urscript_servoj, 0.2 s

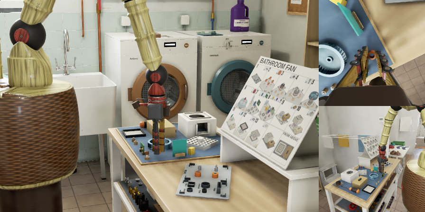R joints 44 24 45 94 0 16 5, 375 -336 48, 1 -1 -100, -76 -65 0, 19. Torso joints 396. Base. Camera -640 -1631 616, 60 76 -24, 78 -62 0
servoj([0.7751, 0.4208, 0.7886, 1.6410, -0.0008, 0.2769, 0.0918])
rq_move(218)
set_torso([0.396])
set_base([0.000, 0.000, 0.0000])

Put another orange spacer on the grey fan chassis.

servoj([0.8375, 0.4378, 0.7497, 1.5975, 0.0051, 0.3435, -0.0554])
rq_move(235)
set_base([0.000, 0.000, 0.0001])
